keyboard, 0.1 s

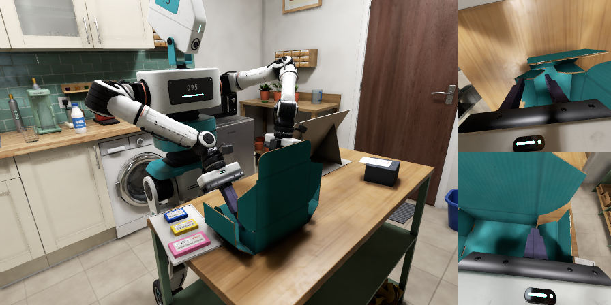R 20 428 639, 41 78 -48, -80 6 -60, 0. L 151 409 848, -14 98 -11, 60 0 -80, 56. Base. Camera 504, -1 32 95, 100 4 0

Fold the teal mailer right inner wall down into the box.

L> d3 f1 s6 x1
